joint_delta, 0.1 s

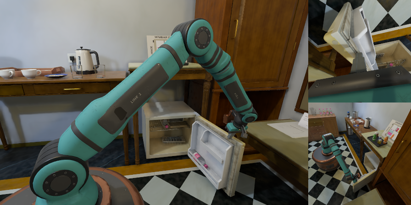R joints 28 46 90 37 43 -101, 900 -349 458, 30 30 -90, -71 70 0, 0. Base. Camera -82 -449 967, 77 55 -31, 58 -81 0

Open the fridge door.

R500505492494503508501 B500500500
